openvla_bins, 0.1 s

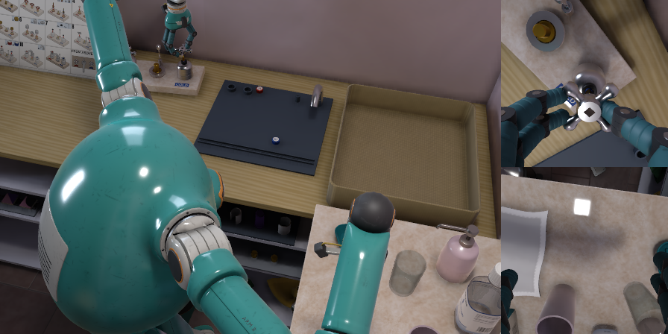R 196 236 1062, -2 68 73, 7 -73 68, 126, tips 0 -75 146, 12 74 147, -12 74 147. L -230 -391 1794, -1 69 73, 78 -44 43, 29, tips 0 23 145, 12 -24 146, -12 -22 146. Base. Camera 1187, 1 -68 -73

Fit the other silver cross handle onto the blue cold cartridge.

128 128 128 128 128 128 255 128 128 128 128 128 128 128 128 128 128 128 128 128 128 128 27 128 128 128 128 128 128 128 128 128 128 128 128
